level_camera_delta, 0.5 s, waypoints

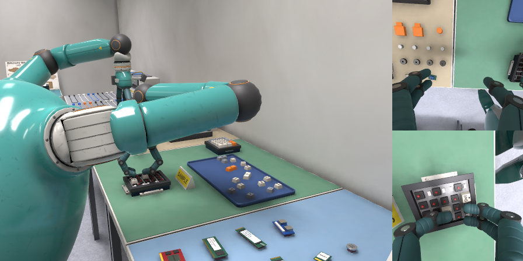R -178 381 927, -15 99 -5, -95 -16 -28, 17, tips 0 -17 127, 12 17 131, -12 17 130. L -255 245 1188, 1 100 0, 40 0 -92, 97, tips 0 58 145, 12 -57 146, -12 -57 147. Base. Camera 417, -1 26 97, 100 3 0

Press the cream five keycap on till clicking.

R498514498499500500503t500497505i500500500m500500500 L500500500500500500501t500501501i500500500m500499500 B500500500
